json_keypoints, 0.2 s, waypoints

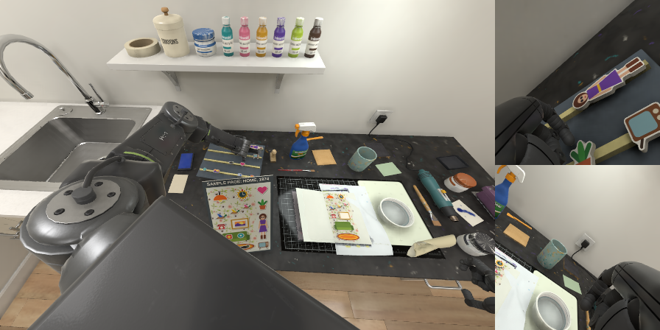R 378 -379 234, 28 9 -96, 91 28 30, 22, tips 14 15 90, 14 63 92, 6 37 62, -8 34 55, -18 33 50. L 575 344 10, 0 0 -100, -82 -58 0, 23, tips 13 -15 91, 14 -64 91, 5 -37 62, -8 -34 56, -18 -33 50. Base. Head 31 54. Camera 115 37 698, 49 30 -81, 52 -85 0
{"right": {"points": [344.2, -389.5, 348.8, 358.9, -384.8, 227.9, 397.3, -373.1, 240.4], "thumb": [13.7, 15.4, 90.3], "index": [13.6, 63.5, 91.7], "middle": [5.6, 36.6, 61.9], "ring": [-8.3, 33.8, 55.3], "little": [-17.9, 32.6, 49.8]}, "left": {"points": [574.5, 343.3, 130.1, 557.2, 331.5, 10.0, 591.9, 356.1, 10.2], "thumb": [13.3, -15.1, 90.6], "index": [13.5, -63.8, 91.3], "middle": [5.3, -36.7, 62.5], "ring": [-8.0, -34.0, 55.7], "little": [-17.8, -33.2, 49.6]}, "base": [0.0, 0.0, 0.000], "head": [0.549, 0.950]}

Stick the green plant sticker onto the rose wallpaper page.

{"right": {"points": [344.0, -389.6, 348.8, 358.6, -384.8, 227.9, 397.5, -373.0, 240.5], "thumb": [13.7, 15.2, 90.3], "index": [13.7, 63.1, 91.8], "middle": [5.6, 36.6, 62.0], "ring": [-8.3, 33.9, 55.2], "little": [-17.8, 32.6, 49.8]}, "left": {"points": [574.9, 343.8, 129.5, 560.1, 333.9, 9.4, 589.7, 354.9, 9.5], "thumb": [14.3, -20.1, 90.6], "index": [14.5, -58.8, 91.3], "middle": [5.3, -36.7, 61.8], "ring": [-8.0, -34.0, 55.1], "little": [-17.6, -33.2, 49.0]}, "base": [-0.1, -0.1, 0.000], "head": [0.548, 0.949]}
